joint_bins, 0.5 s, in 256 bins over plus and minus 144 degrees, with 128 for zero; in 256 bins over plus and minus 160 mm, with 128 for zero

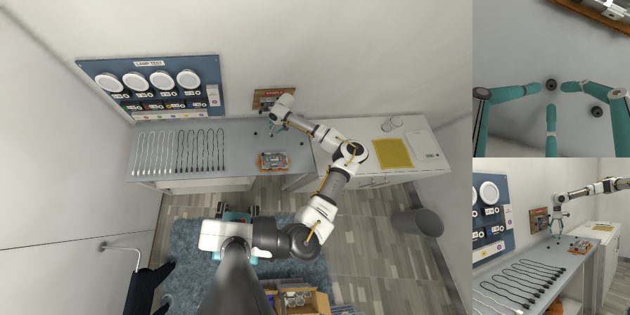R joints 93 37 -101 93 89 -79 -34, 663 -176 58, 0 0 -100, 0 100 0, 31, tips 0 -22 200, 19 11 199, -19 11 200. Torso joints 341. Base. Camera 108 5 1042, 34 4 -94, 10 -99 0

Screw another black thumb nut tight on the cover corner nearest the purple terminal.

126 128 127 127 126 129 128 46 128 128 128 128 128 128 128 128 128 128 128 128 128
